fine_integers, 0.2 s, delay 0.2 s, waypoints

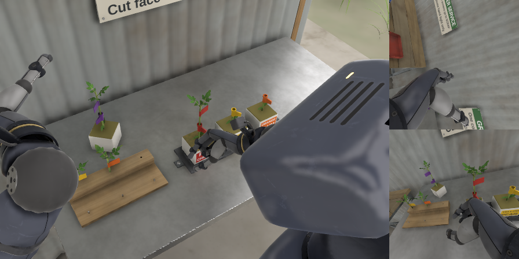R 472 -108 123, 14 73 -66, 96 -28 -10, 16, tips 15 25 124, 15 69 125, 7 43 74, -10 41 66, -22 39 60. L 511 203 508, 83 -55 11, -55 -75 38, 96, tips 15 12 123, 21 -106 124, 4 -106 125, -13 -107 122, -28 -104 102. Camera 1 228 858, 56 -39 -73, -55 -83 2
47198,-10830,12285,-19866,-14255,-7998,1626,1467,2491,12433,1507,6920,12548,662,4315,7377,-973,4066,6610,-2154,3916,5974,51107,20333,50780,17243,-1735,17008,9600,1503,1196,12309,2111,-10563,12425,398,-10617,12531,-1256,-10692,12153,-2814,-10437,10222

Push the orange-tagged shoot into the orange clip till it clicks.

53321,-3843,9479,-20211,-13655,-8271,1532,1474,2509,12456,1492,6897,12542,652,4355,7309,-973,4061,6567,-2138,3919,5985,51134,20352,50747,17233,-1740,17007,9600,1502,1196,12309,2111,-10563,12425,398,-10616,12531,-1257,-10692,12153,-2815,-10437,10222
